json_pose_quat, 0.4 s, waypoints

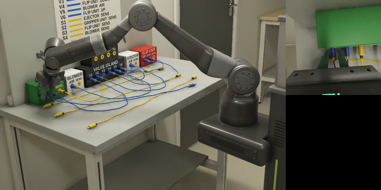R 663 492 45, 40 6 -92, 14 -99 0, 26. Base. Camera -733 1213 589, 70 -63 -35, -68 -73 -4
{"arm": {"position": [0.663, 0.492, 0.045], "rotation": [0.013, -0.976, -0.071, -0.204], "gripper": 0.026}, "base": [0.000, 0.000, 0.000]}

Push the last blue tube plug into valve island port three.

{"arm": {"position": [0.587, 0.446, 0.103], "rotation": [0.000, -0.979, -0.008, -0.203]}}
